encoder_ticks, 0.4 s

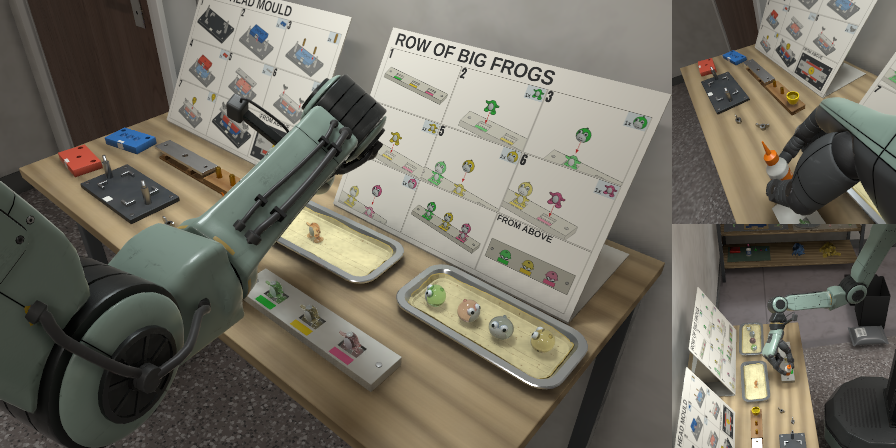R joints -22 18 80 38 -82 -9, 500 355 96, -52 28 -81, 68 71 -19, 12, tips 20 35 149, 21 77 150, 9 54 75, -13 51 67. Torso joints 751. Camera 197 -237 551, 50 65 -57, 77 -63 -3
1795,2248,2953,2476,1120,1941,12,20,35,149,21,77,150,9,54,75,-13,51,67,751

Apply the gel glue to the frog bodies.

1813,2246,2753,2761,1295,1790,0,21,43,147,22,68,148,9,54,75,-13,51,67,751
